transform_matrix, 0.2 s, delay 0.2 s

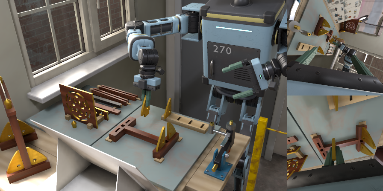R 548 -219 161, 20 4 -98, 0 100 4, 7. L 473 124 309, 37 -84 -41, 16 -37 91, 110. Base. Camera 1465 418 824, -71 -50 -49, -56 83 -5
right matrix: -0.979 0.005 0.202 0.548 0.012 0.999 0.035 -0.219 -0.202 0.037 -0.979 0.161; gripper: 0.007
left matrix: 0.915 0.164 0.369 0.473 0.404 -0.373 -0.836 0.124 0.000 0.913 -0.407 0.309; gripper: 0.110
base: 0.000 0.000 0.000

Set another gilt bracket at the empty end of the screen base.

right matrix: -0.980 0.005 0.199 0.623 0.005 1.000 -0.001 -0.282 -0.199 0.000 -0.980 0.147; gripper: 0.000
left matrix: 0.915 0.164 0.368 0.473 0.403 -0.373 -0.836 0.124 0.000 0.913 -0.407 0.309
